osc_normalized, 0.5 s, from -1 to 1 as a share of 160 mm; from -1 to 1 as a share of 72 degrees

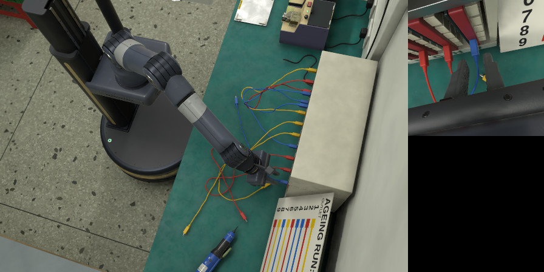R 720 -299 851, 60 4 -80, 7 -100 0, 24. Base. Camera 754 -693 2248, -21 32 -92, 95 30 -11

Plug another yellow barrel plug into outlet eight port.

[-0.231, -0.085, -0.094, 0.006, 0.001, 0.238, 0.57, 0.000, 0.000, 0.000]
